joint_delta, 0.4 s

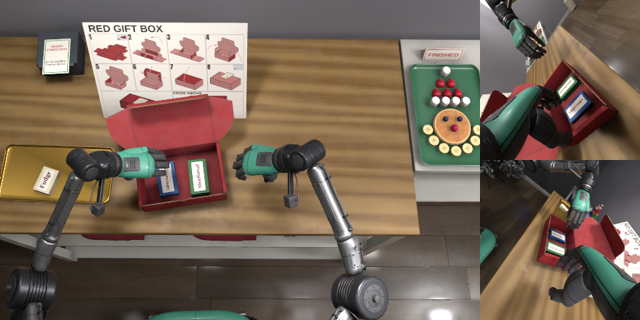R joints 71 49 -45 85 97 -87 -48, 543 -217 1001, 1 0 -100, 21 98 0, 44, tips 15 18 124, 21 77 125, 4 76 125, -12 77 121, -27 79 109. L joints 60 23 -34 87 68 -86 -52, 576 67 969, 25 1 -97, -5 100 0, 62, tips 15 -9 125, 21 -86 126, 4 -87 125, -13 -87 122, -28 -89 109. Torso joints 241. Base. Camera 209 -161 2164, 31 -1 -95, -3 -100 0

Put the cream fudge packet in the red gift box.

R500500500500500500500499t500500500i500500500m500500500r500500500l500500500 L490589563431610432293503t500502500i500499500m500500500r500500500l500500500 B500500500
